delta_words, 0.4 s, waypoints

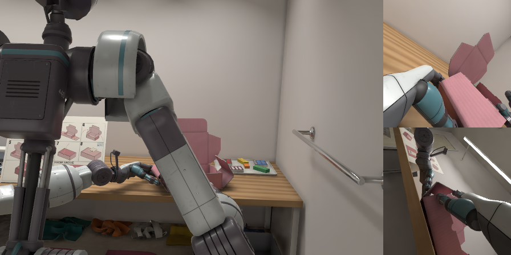R 27 477 1463, 14 33 93, -63 -70 34, 58, tips 89 108 107, 47 180 115, 7 194 121. L -126 490 1537, 95 31 0, 0 0 -100, 114, tips 21 10 153, 30 -124 155, 6 -125 155. Base. Camera 1329, 1 17 98, 100 -3 0

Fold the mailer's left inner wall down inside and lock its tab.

R left 3 up 4 away 9 tipaway 3 ccw 5 tipright 2 open 1t499499500i500500500m500500500 L right 3 up 1 ccw 4 close 3t501498501i501502500m500500500 B500500500
